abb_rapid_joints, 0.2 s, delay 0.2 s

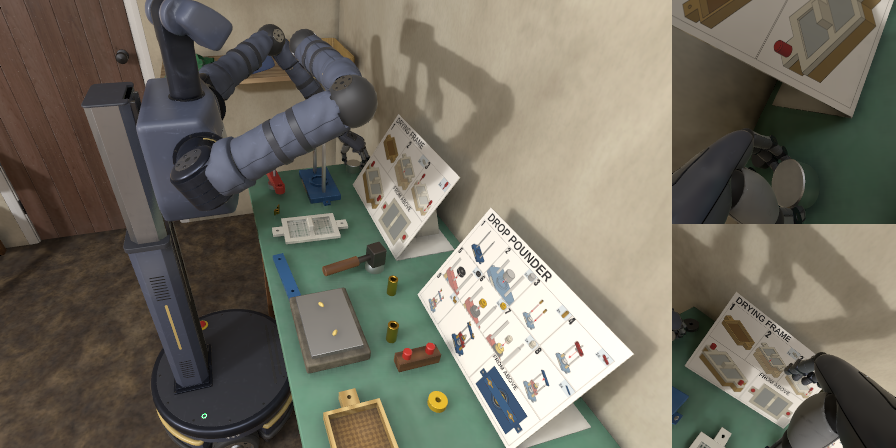R joints 118 12 -85 108 83 -96 95, 439 50 365, 0 0 -100, 100 0 0, 96, tips 15 -12 123, 21 106 124, 4 106 125, -13 107 122, -28 104 102. L joints -65 139 13 90 117 3 -11, 586 363 29, 8 15 -98, -85 52 1, 45, tips 15 -15 124, 25 -77 126, 6 -74 125, -9 -41 58, -21 -41 53. Torso joints 684. Base. Camera 125 -992 837, 22 76 -61, 96 -26 2
T_ROB_R: MoveAbsJ [118.1,12.2,-84.5,108.0,82.8,-96.0,95.0], vmax, fine, tool0;
T_ROB_R: g_MoveTo 96.0;
T_ROB_R: Set_thumb [14.9,-12.0,123.1];
T_ROB_R: Set_index [21.1,105.6,124.2];
T_ROB_R: Set_middle [3.9,106.3,125.3];
T_ROB_R: Set_ring [-12.5,106.7,121.6];
T_ROB_R: Set_little [-28.1,104.4,102.2];
T_ROB_L: MoveAbsJ [-65.0,138.6,13.2,90.2,117.4,2.6,-11.2], vmax, fine, tool0;
T_ROB_L: g_MoveTo 45.4;
T_ROB_L: Set_thumb [15.4,-15.0,124.4];
T_ROB_L: Set_index [24.6,-77.0,125.6];
T_ROB_L: Set_middle [6.0,-73.7,125.4];
T_ROB_L: Set_ring [-9.5,-40.9,57.7];
T_ROB_L: Set_little [-21.4,-40.5,52.8];
Set_torso [684.4];
Set_base [0.0,0.0,0.0];

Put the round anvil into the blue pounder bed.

T_ROB_R: MoveAbsJ [118.2,12.3,-84.5,108.2,82.9,-96.0,95.1], vmax, fine, tool0;
T_ROB_L: MoveAbsJ [-52.4,140.6,9.8,95.6,118.6,-2.9,-7.3], vmax, fine, tool0;
T_ROB_L: g_MoveTo 30.8;
T_ROB_L: Set_thumb [17.0,-38.8,119.5];
T_ROB_L: Set_index [22.9,-63.5,123.0];
T_ROB_L: Set_middle [5.9,-62.8,122.3];
T_ROB_L: Set_ring [-10.0,-41.7,56.5];
T_ROB_L: Set_little [-21.4,-41.7,50.5];
